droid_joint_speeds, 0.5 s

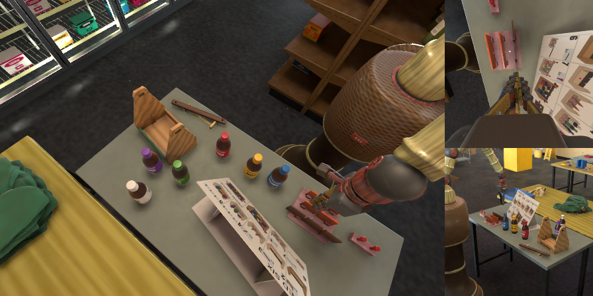R joints -2 24 31 96 0 29 -94, 572 18 212, 0 0 -100, 99 10 0, 0. Torso joints 401. Base. Camera 884 -131 812, -35 -28 -89, -72 70 6

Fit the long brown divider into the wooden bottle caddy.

[-0.18, 0.15, 0.10, -0.04, 0.03, -0.21, 0.09, 0.83, 0.000, 0.000, 0.000, 0.000]
